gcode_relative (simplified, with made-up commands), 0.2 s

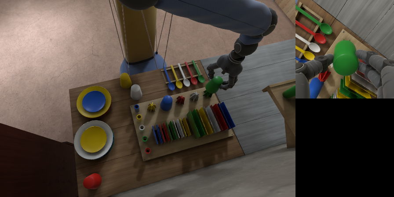R 705 174 183, -1 0 -100, 88 48 0, 47, tips 0 -35 176, 15 33 178, -15 36 178. Base. Camera 983 -315 927, -37 14 -92, 33 94 1

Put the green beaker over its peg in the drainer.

G91 G1 X0.0 Y0.0 Z-5.1 A0.0 B0.0 C0.0 S31.9
